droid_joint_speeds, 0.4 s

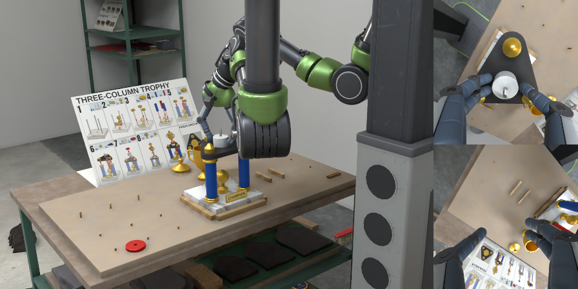R joints -16 14 103 -34 -94 -128, 563 -146 245, 0 0 -100, -70 71 0, 65, tips 0 -42 145, 12 41 146, -12 40 146. L joints -32 -3 117 -34 -91 -127, 436 74 205, 0 0 -100, 87 49 0, 46, tips 0 32 145, 12 -31 147, -12 -31 146. Torso joints 781. Base. Camera -659 840 638, 78 -54 -32, -58 -82 -4

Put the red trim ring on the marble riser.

[0.00, 0.00, 0.00, 0.00, 0.00, 0.00, 0.48, 0.000, 0.000, 0.000, 0.000, 0.000, 0.000, 0.000, 0.000, 0.000, 0.01, 0.01, 0.07, 0.00, -0.06, -0.05, 0.59, 0.000, 0.000, 0.000, 0.000, 0.000, 0.000, 0.000, 0.000, 0.000, 0.000, 0.000, 0.000, 0.000]
